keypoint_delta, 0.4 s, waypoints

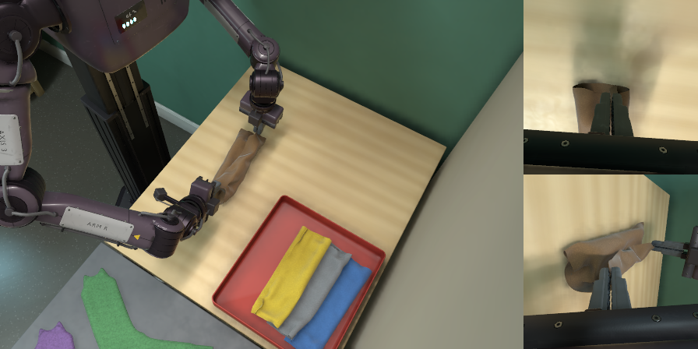R -99 1086 562, 32 59 74, 23 -81 54, 2. L 14 1106 761, -6 100 3, 87 7 -48, 2. Base. Camera 1957, 2 88 48, 100 -2 0

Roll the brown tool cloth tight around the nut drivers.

R489506505497504499499497503 L492500504505500499497500503 B500500500
